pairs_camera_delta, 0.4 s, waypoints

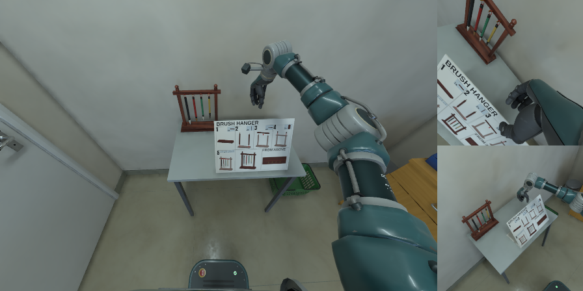R 180 -191 672, 15 81 56, -24 -52 82, 35, tips 15 22 124, 21 72 125, 5 71 125, -12 72 121, -28 75 109. Base. Camera 746, 0 -65 -76

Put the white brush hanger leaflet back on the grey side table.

position x=+0 y=-9 z=-9 rotation rx=-0.1 ry=-0.1 rz=+0.1 grip=+1 thumb thumb_x=+0 thumb_y=+0 thumb_z=+0 index index_x=+0 index_y=+0 index_z=+0 middle middle_x=+0 middle_y=-1 middle_z=+0 ring ring_x=+0 ring_y=-1 ring_z=+0 little little_x=+0 little_y=+0 little_z=+0 | base forward=+0 left=+0 turn_left=+0.0
